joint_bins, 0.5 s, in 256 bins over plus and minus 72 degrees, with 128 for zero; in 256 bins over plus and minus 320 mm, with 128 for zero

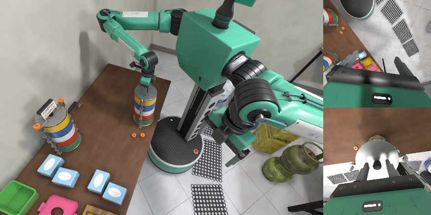R joints 83 36 -98 136 -103 86 148, 354 -101 1050, 0 0 -100, -73 -69 0, 50. L joints 152 73 -129 119 113 -101 42, 427 404 1313, 1 1 -100, 0 100 1, 110. Torso joints 773. Base. Camera 730 461 1747, -43 -46 -78, -83 55 13

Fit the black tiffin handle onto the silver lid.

137 143 134 123 142 131 98 116 127 128 128 129 127 129 128 255 130 128 128 128
